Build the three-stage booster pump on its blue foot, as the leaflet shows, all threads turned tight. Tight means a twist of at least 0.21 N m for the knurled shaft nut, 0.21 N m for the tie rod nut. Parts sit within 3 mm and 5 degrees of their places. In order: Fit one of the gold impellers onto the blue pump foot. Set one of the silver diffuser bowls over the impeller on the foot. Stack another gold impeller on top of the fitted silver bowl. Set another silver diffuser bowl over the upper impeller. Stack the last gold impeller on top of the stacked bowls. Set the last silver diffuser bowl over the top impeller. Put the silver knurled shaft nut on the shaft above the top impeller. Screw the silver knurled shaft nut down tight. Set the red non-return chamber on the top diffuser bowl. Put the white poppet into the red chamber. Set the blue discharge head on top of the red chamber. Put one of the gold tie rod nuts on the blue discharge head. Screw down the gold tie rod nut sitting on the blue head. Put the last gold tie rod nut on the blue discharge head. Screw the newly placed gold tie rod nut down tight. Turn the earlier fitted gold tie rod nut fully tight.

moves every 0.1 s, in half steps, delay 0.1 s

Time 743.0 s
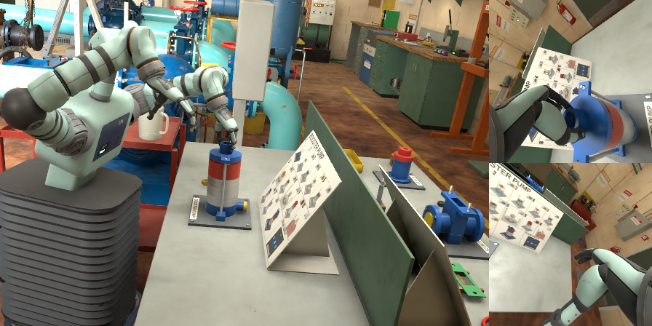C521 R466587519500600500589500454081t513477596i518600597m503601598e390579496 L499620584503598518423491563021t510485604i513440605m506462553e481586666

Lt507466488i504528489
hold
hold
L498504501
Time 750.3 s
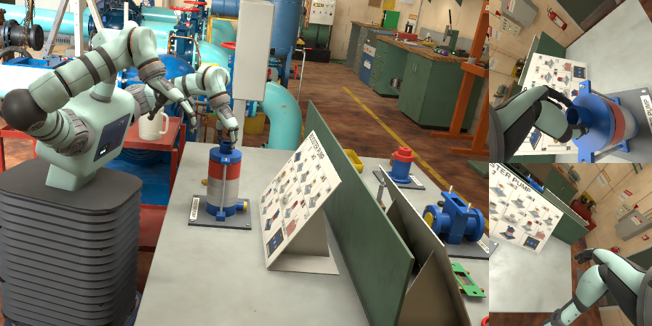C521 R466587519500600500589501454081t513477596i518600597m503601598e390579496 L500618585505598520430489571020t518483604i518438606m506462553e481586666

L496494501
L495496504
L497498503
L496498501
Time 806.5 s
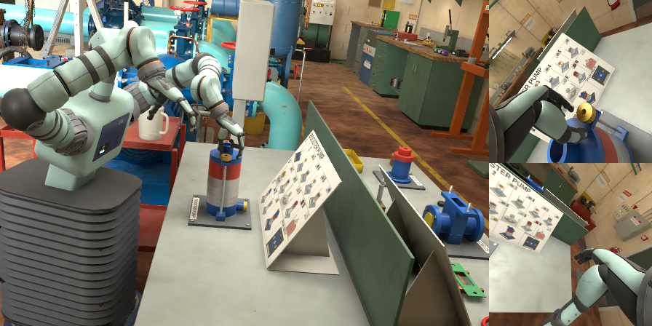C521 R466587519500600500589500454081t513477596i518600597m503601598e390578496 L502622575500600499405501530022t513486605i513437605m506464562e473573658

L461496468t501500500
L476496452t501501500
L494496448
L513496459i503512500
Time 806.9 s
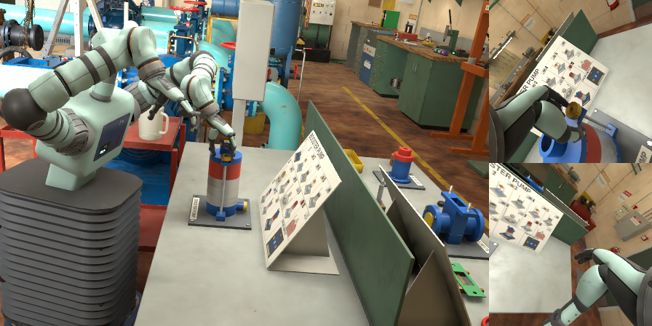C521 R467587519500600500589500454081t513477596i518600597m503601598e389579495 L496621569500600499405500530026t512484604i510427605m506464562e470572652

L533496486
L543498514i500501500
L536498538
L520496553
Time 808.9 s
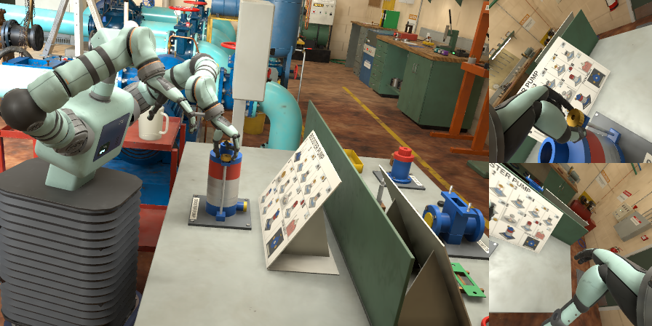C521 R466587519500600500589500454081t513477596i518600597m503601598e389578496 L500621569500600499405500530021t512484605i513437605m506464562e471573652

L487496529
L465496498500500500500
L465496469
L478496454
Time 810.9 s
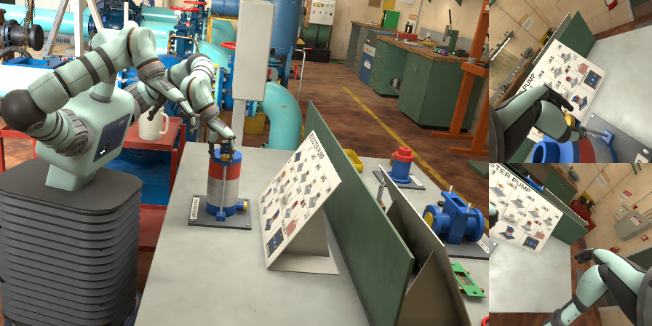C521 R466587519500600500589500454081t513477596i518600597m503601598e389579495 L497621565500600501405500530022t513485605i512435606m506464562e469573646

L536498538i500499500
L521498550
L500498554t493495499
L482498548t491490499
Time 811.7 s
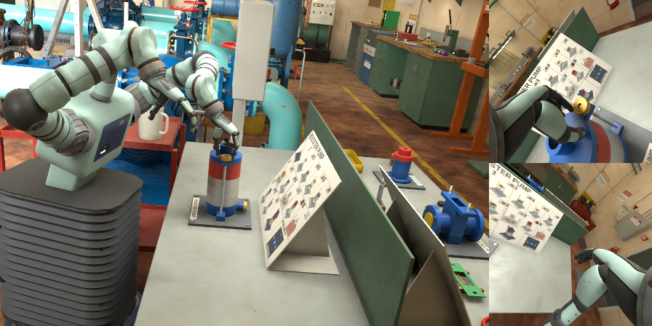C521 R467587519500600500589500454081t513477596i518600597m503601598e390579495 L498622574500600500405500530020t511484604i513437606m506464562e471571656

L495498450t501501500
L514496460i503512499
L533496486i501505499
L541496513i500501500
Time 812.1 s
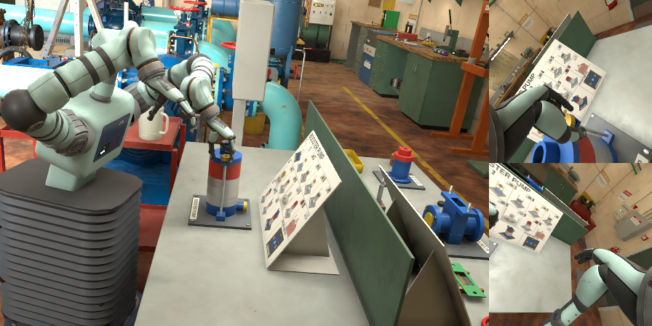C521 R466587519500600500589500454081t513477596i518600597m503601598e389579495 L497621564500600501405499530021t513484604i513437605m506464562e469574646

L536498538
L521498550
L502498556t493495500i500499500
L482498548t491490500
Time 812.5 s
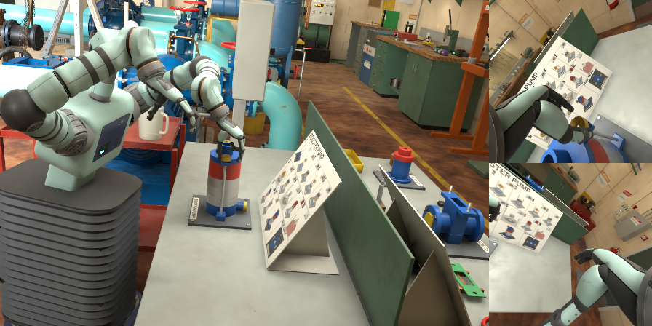C521 R466587519500600500589500454081t513477596i518600597m503601598e390579496 L504621569500600500405500531029t520493605i513437605m506464562e472575652

L464498522e491480515
L454496494t500498500
L461496468t501500500
L478496454t501501500
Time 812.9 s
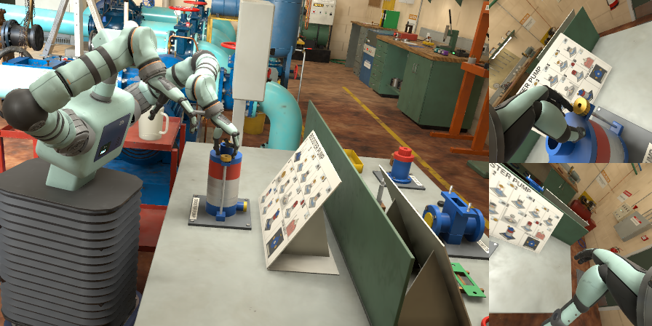C521 R467587520500600500589500454081t513477596i518600597m503601598e390579495 L499622575500600500405500530020t511484605i513437605m506464562e471571656

L495496450i502508500
L514496457i503512500
L533496483
L541498513i500501500
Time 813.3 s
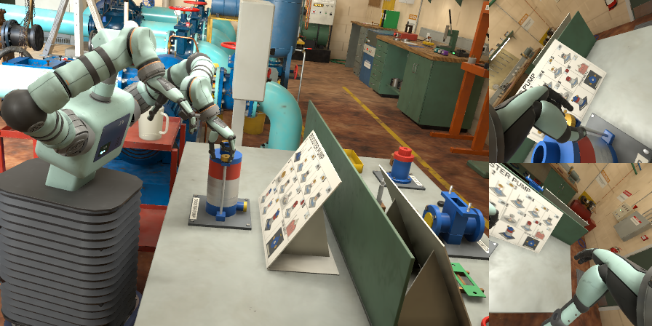C521 R466587519500600500589500454081t513477596i518600597m503601598e390579495 L497621564500600501405499530021t512484605i513437605m506464562e468573646

L535498539i500499500
L520498553
L502496556
L482496548t492491499
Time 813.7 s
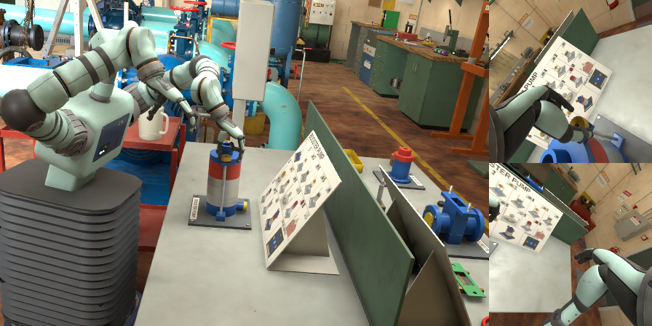C521 R466587519500600500589500454081t513477596i518600597m503601598e390579496 L504621569500600500405500530029t521492605i513438605m506464562e472575652

L464498522t496494499
L455496493t499498500
L461496468
L476496452t501501500
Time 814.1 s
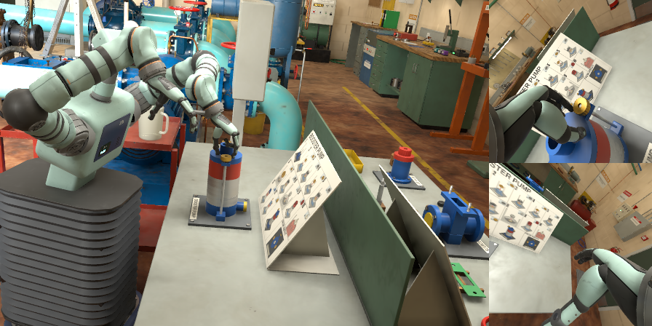C521 R467587519500600500589500454081t513477596i518600597m503601598e390579496 L498621574500600500405500530021t512484604i513437605m506464562e471571656

L494498448
L511498460i503512500
L521496504
L522498539i500501500
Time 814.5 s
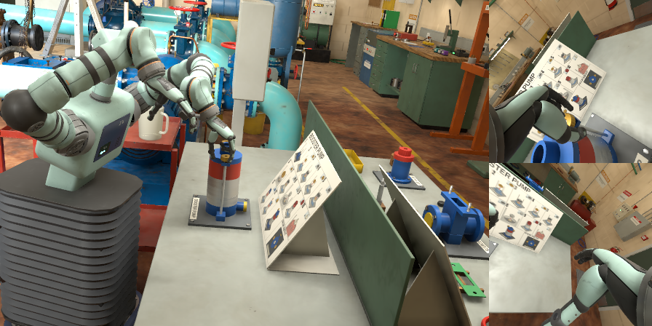C521 R466587519500600500589500454081t513477596i518600597m503601598e390579495 L497621564500600501405500530022t513485604i513436605m506464562e469573646

L513498538
hold
hold
hold
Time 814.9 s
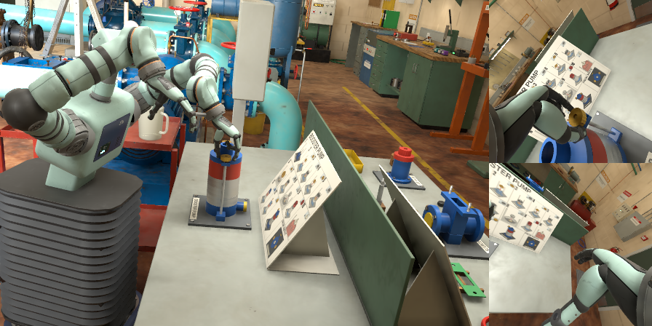C521 R466587520500600500589500454081t513477596i518600597m503601598e390579496 L500622570500600500405500530021t513485604i513438605m506464562e471573652

hold
hold
L501496507
hold
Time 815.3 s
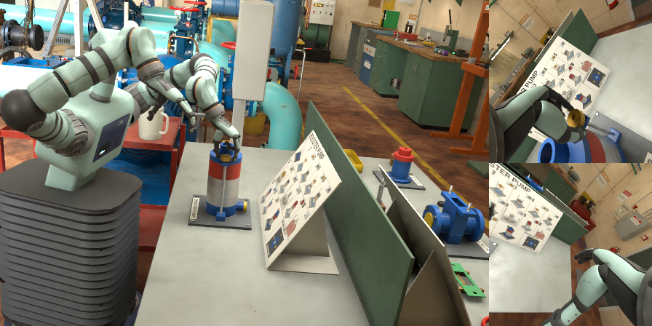C521 R466587519500600500589500454081t513477596i518600597m503601598e390579496 L500622569500600500405500531021t513485604i513438605m506464562e471573652

hold
hold
L497496500
L497498500
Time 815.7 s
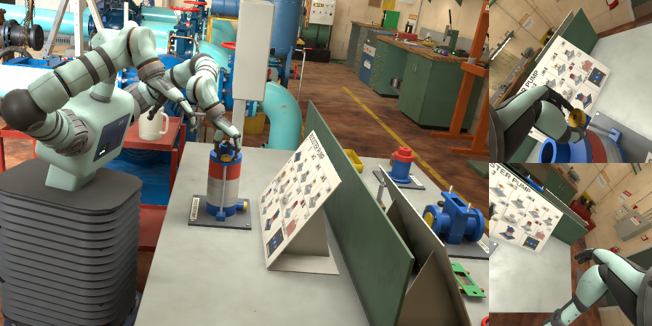C521 R466587519500600500589500454081t513477596i518600597m503601598e390579495 L500622570500600500405500530021t513485604i513437605m506464562e471573652

hold
hold
hold
Lt500496500i500505500
hold
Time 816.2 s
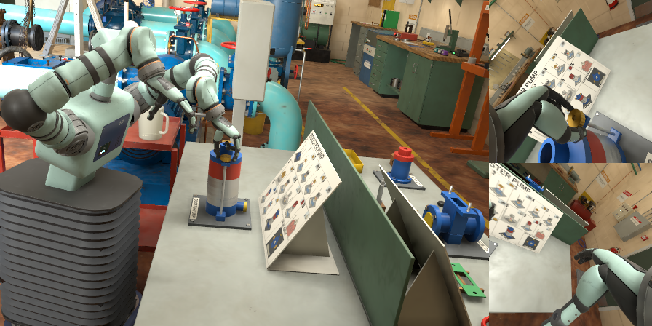C521 R466587519500600500589500454081t513477596i518600597m503601598e390579496 L500622569500600500405500530021t513485604i513438605m506464562e471573652

Lt500496500
Lt500496500i500505500
Lt500494499i500507499
Lt502478493i503522492m500500498
Lt504464484i506534482m500500497
Lt504461480i507537478
Lt504460480i508538478m500500497
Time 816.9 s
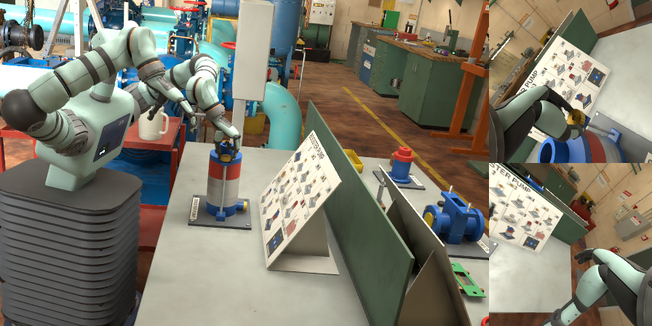C521 R466587519500600500589500454081t513477596i518600597m503601598e390579496 L500622569500600500405500530013t514479604i513444605m506464560e471573652

Lm500500497
hold
Lm500500497
hold
L498496501499508498500
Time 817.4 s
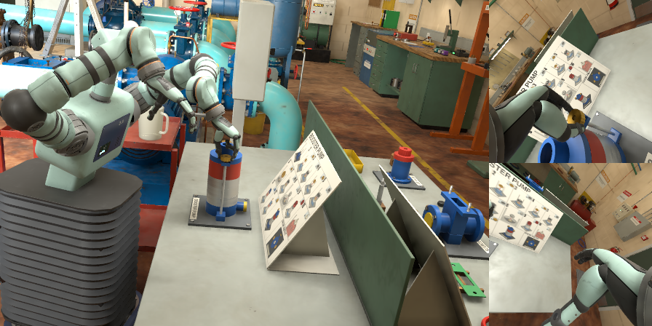C521 R466587519500600500589500454081t513477596i518600597m503601598e390579496 L500622569500600500405500530012t514479604i512444605m506464556e471573652

L498496501499520498500m500499498
L497496503500528500500
L498496501500532500500
L498496501500532500500
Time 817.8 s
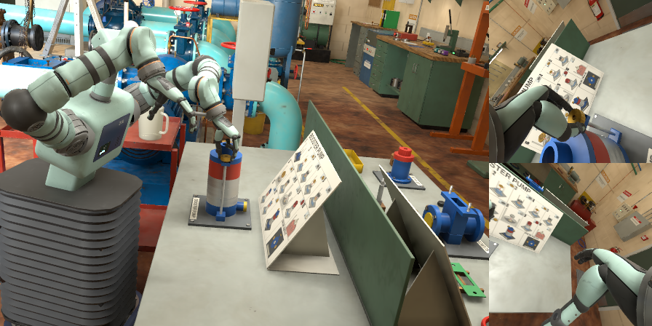C521 R466587519500600500589500454081t513477596i518600597m503601598e390579496 L500622569500600500409500542012t515479604i512444605m506463554e473575654

L497496500500532500500
L497496500498532501500
L497496500498532501500
L497496500500532500500t499461479i508538477m500499499
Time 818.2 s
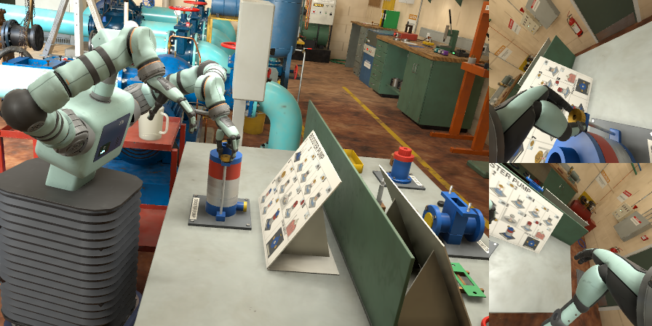C521 R466587519500600500589500454081t513477596i518600597m503601598e390579495 L500622569500600500424500565012t517479604i512444605m506463554e477580659

L497496500500532500500
L496496498500532500500
L494496499500532500500
L494496499498534501500
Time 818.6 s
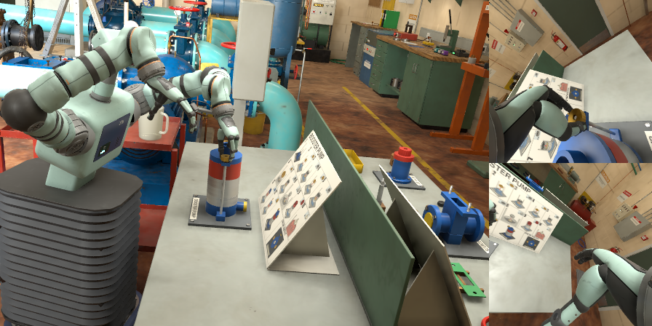C521 R466587519500600500589500454081t513477596i518600597m503601598e390579495 L501622569500600501441500581013t518478604i512444605m506462553e480585661

L494496499498534501500t497461480
L494496499500526500500
hold
hold
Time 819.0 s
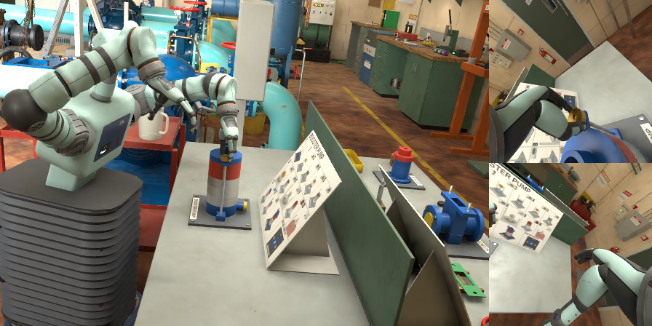C521 R466587519500600500589500454081t513477596i518600597m503601598e389579495 L501622569500600500458500591013t518478604i512444605m506462553e482590663

Lt495461480
hold
hold
L494496499498518501500i508539476
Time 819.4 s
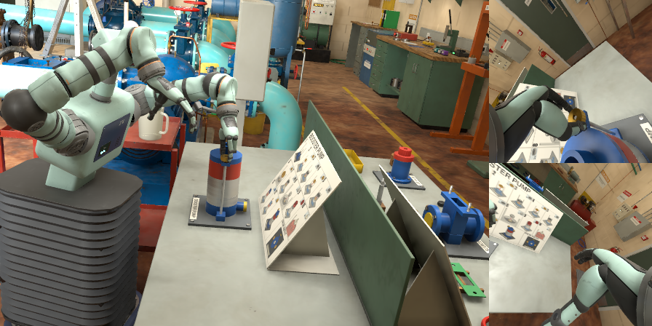C521 R466587519500600500589500454081t513477596i518600597m503601598e389579495 L501622569500600500458500591013t518478604i512444605m506462553e482590663

L494496499498532501500
L494496499500536500500e505522493
L494496499500534500500t494461479i507539476
L490494498500522500500
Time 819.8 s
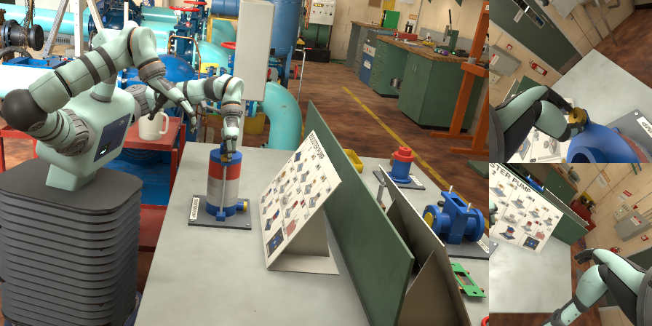C521 R467587519500600500589500454081t513477596i518600597m503601598e389579495 L501622569500600500477500597012t513478604i512444605m506462553e483593663

Lt510466482i508537478
L482492507500504500500t510489495i506532480
L481490515t508493498i507530480
Lt507492497i506531480
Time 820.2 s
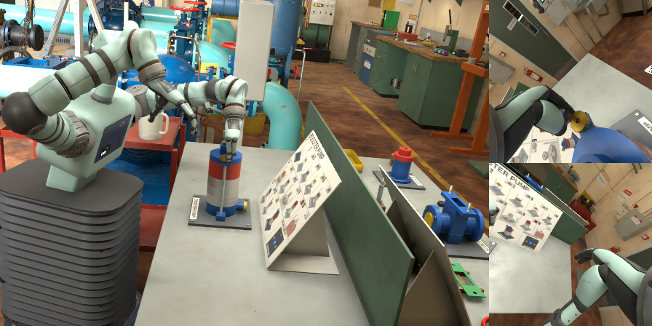C521 R467588517500600501589501454081t513477596i518600597m503601598e389579495 L502622567500600500484500599000t509450592i514454602m506461552e483595661

Lt507491496
Li507533478
Li507533477
Li507532478
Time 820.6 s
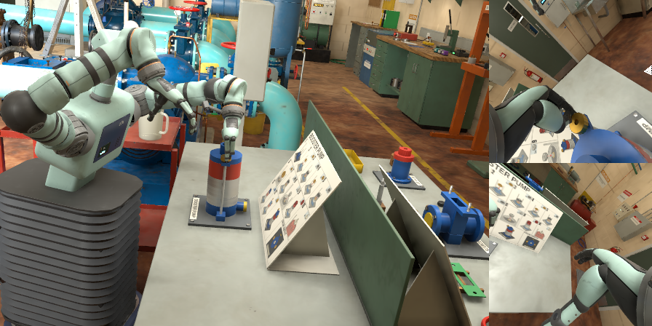C521 R466587518500600500589500454081t513477596i518600597m503601598e390578496 L501622567500600499484500599000t508450594i514453604m506461553e483595661

L496494508t506498498i505527484m500500498
L496496508500500500500t505504501i504521490
Lt505510504i503512496
Lt504516506i501505499m500499498
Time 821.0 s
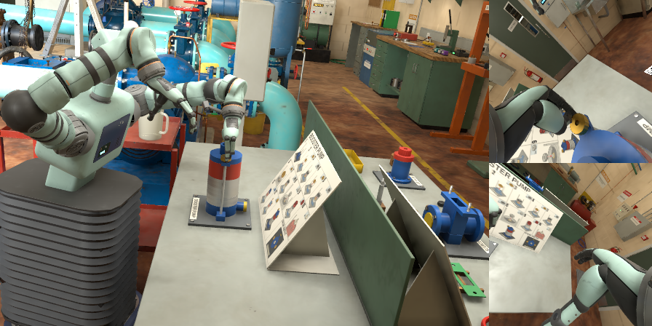C521 R466587519500600500589500454081t513477596i518600597m503601598e390578496 L501622567500600499484501599000t508452594i514453604m506460552e483595661

Lt503521508i500498501m500500498
L494498508500500500500t502517507i498503499m500502501
Lt502502503i502520491m500502504
L497496505t504484492i506534479
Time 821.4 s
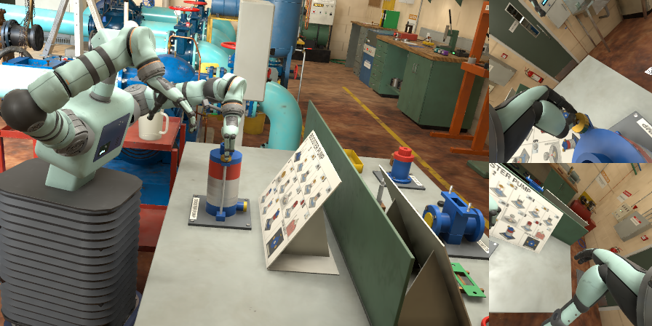C521 R466587519500600500589500454081t513477596i518600597m503601598e390579496 L500620568500600499484501599000t512460597i514448606m506461551e483594661

L498484504t505480488i509537474m500500502
L498472507t505480489i509537474
L496466511i508533477m500500499
L497476505t506479487
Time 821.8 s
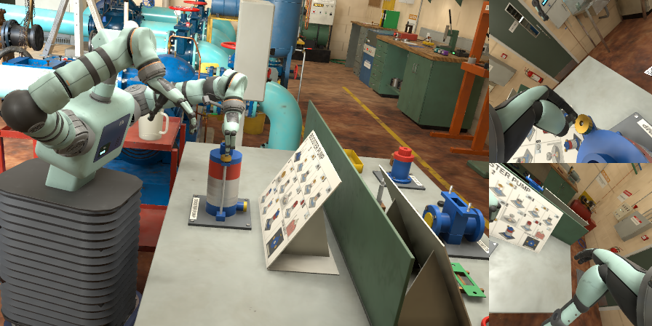C521 R466587519500600500589500454081t513477596i518600597m503601598e390579496 L501617568500600499484501599000t510458598i514457603m506462554e483593660

Lt504511507i498491505m499501508
Lt504513509i496481513
hold
Lt505507505i498491505
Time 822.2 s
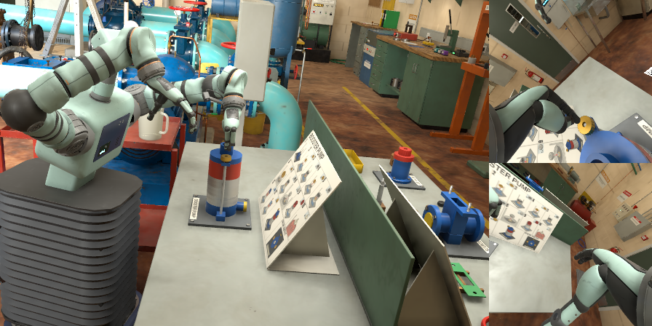C521 R466587519500600500589500454081t513477596i518600597m503601598e390579496 L500615567500600499484501599000t508457600i516466601m505463560e482592660

L497496505t504508504i499492504
Lt504509503i500494503
Lm500500499
Lt504506502i500494502
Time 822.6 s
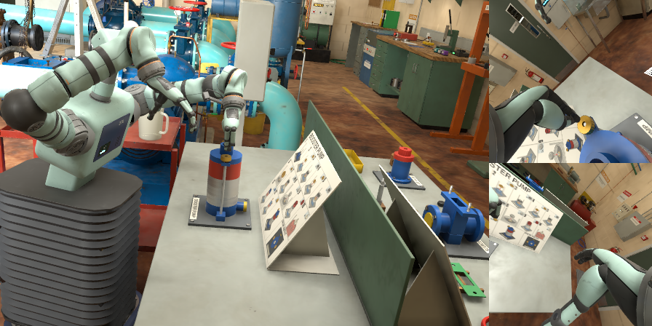C521 R466587519500600500589500454081t513477596i518600597m503601598e390579495 L500615568500600499484501599000t507458602i515464603m505463562e482592660

Lt504504502i500495502m501500500
Lt504503502
Lt504501501i501498501m500500499
Lt504503502i501496502
Lt503505502i500495502
Li500495502m500501501
Li500495502
hold
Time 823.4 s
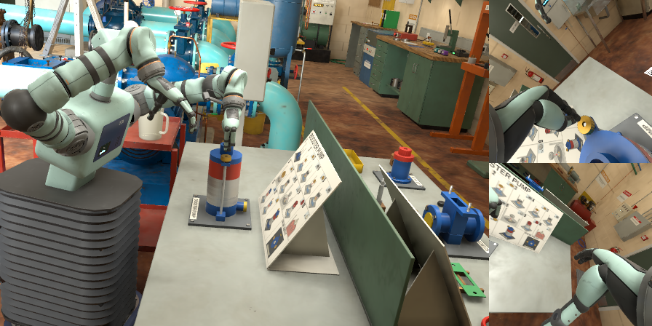C521 R466587519500600500589500454081t513477596i518600597m503601598e390579495 L500615568500600499484501599000t508459602i516463604m505463561e482592660

Lm500500501
Lt503503501i501497501
Lt502503501
Lt502502501i501498501m500500499
Lt502500500i501499500
Lt502506501i501495502
Lt502518502i500484504m500500501
Lt502527502i500474504
Lt502525501i499476501
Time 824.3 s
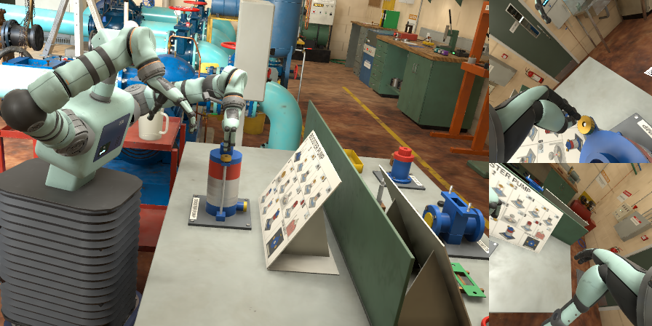C521 R466587519500600500589500454081t513477596i518600597m503601598e390579495 L500615568500600499484501599000t509463602i518458606m505464561e482592660

Li498482499
Lt501507500
Li498496498
Lt501501501i497499499
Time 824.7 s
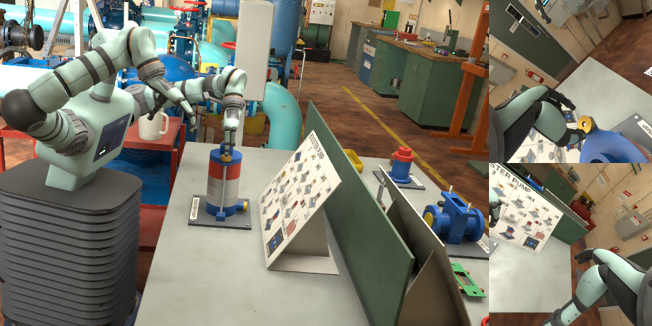C521 R466587519500600500589500454081t513477596i518600597m503601598e390579495 L500615568500600499484501599025t510487603i516434607m505464562e482592660

hold
hold
Lt501499500
hold
Lt501499500
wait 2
L498508507
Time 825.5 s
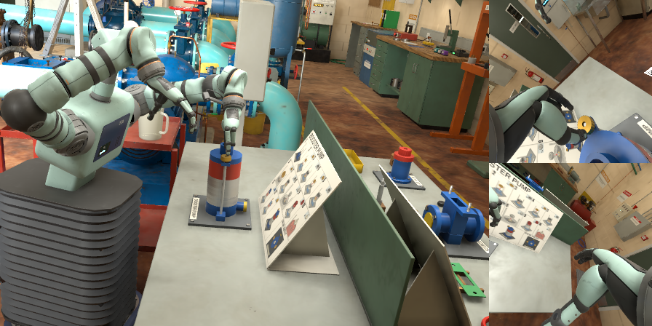C521 R466587519500600500589500454081t513477596i518600597m503601598e390579495 L500615568500600499484501599026t512487604i513434606m505464562e482592660

L498520510
L498524510
L499522508502498499500
L498514504502484499500
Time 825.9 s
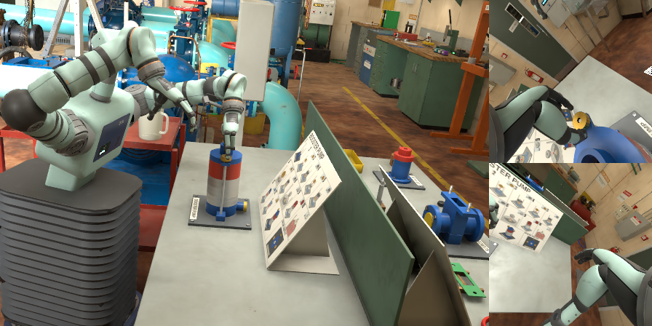C521 R466587519500600500589500454081t513477596i518600597m503601598e390579495 L500619569500600499484501599026t512487604i513434606m505464562e483594662

L497502503500466500500
L497496503500458500500
L498496504500460500500
L498498504500474500500
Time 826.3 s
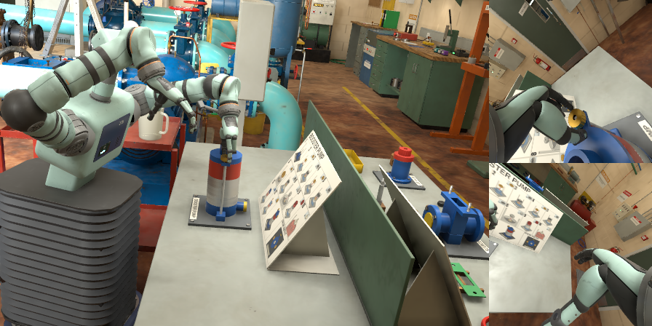C521 R466587519500600500589500454081t513477596i518600597m503601598e390579495 L500621569500600500463500593026t512487604i513434606m505464562e482591663

hold
hold
hold
Lt500498500i499502499
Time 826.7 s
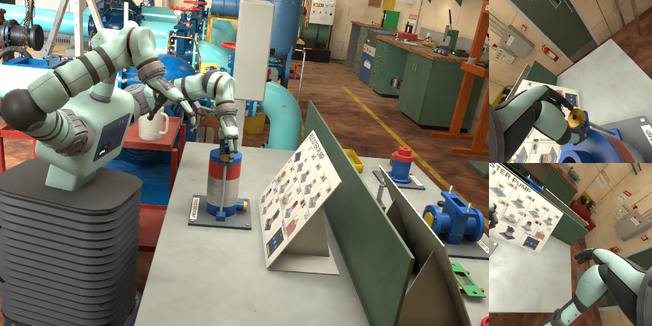C521 R466587519500600500589500454081t513477596i518600597m503601598e390579495 L500622569500600500453500588026t512487604i513434606m505464562e481588663

Lt500495500i499505499
hold
Li500504500
Lt500496500i500504500
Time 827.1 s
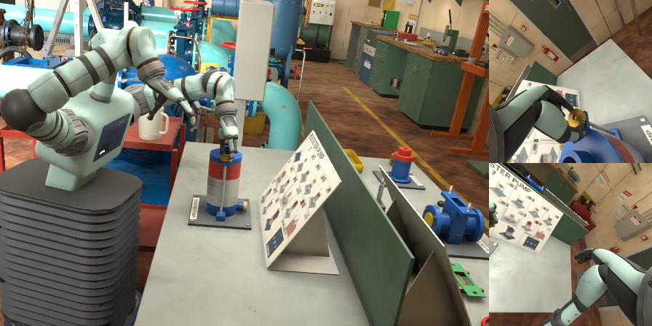C521 R466587519500600500589500454081t513477596i518600597m503601598e390579495 L500621569500600500453500588019t512483604i513438605m505464562e481588663

hold
Lt500496500i500504500
Lt500496500i500504500
Lt500501500
Lt501489498i501511498m500500499
Lt503475492i504523492m500500498
Lt505463483i506534483m500500497
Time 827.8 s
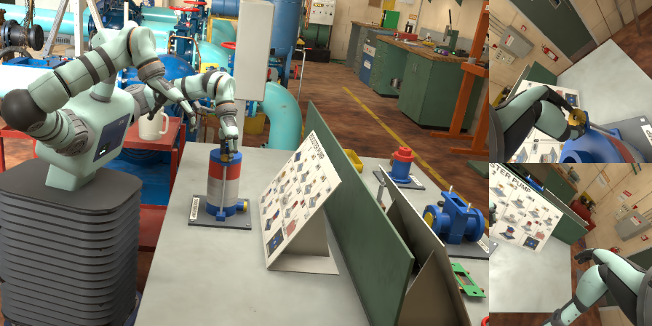C521 R466587519500600500589500454081t513477596i518600597m503601598e390579495 L500621569500600500453500588015t512481604i512442605m505464562e481588663

L497496503t505463482i506534482m500500497
Lt506462480i506536479m500500497
Lm500500497
hold
Lm500500497
